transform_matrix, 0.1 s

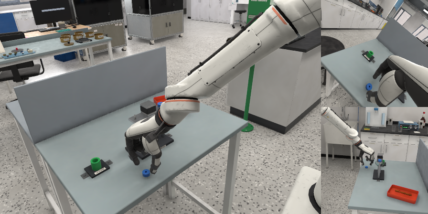R 581 204 46, 0 0 -100, 100 4 0, 28, tips 21 32 176, 22 102 178, 9 62 105, -14 57 94, -30 55 85. Base. Camera 136 623 574, 58 -67 -47, -77 -63 -5
matrix: -0.040 0.999 -0.002 0.581 0.999 0.040 0.004 0.204 0.004 -0.002 -1.000 0.046; gripper: 0.028; thumb: 0.021 0.032 0.176; index: 0.022 0.102 0.178; middle: 0.009 0.062 0.105; ring: -0.014 0.057 0.094; little: -0.030 0.055 0.085
base: 0.000 0.000 0.000

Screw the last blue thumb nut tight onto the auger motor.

matrix: -0.040 0.999 -0.003 0.579 0.999 0.040 0.003 0.205 0.004 -0.002 -1.000 0.029; gripper: 0.022; thumb: 0.021 0.036 0.176; index: 0.022 0.097 0.178
